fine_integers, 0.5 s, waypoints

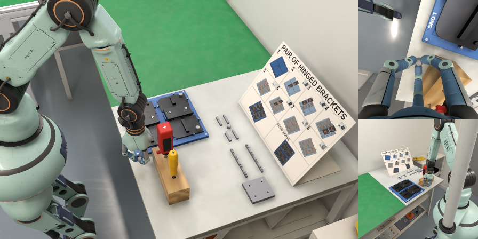R 323 -150 849, 0 0 -100, 98 -21 0, 11, tips 0 -12 147, 12 8 146, -12 7 146. Base. Camera 178 -951 1927, 23 63 -74, 94 -35 -1
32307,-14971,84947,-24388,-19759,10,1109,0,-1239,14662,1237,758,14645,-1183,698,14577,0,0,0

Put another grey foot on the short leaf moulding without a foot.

34541,-9720,87880,-19661,-24523,40,0,0,-239,14162,36,-143,13944,-82,98,13976,20,-5,1
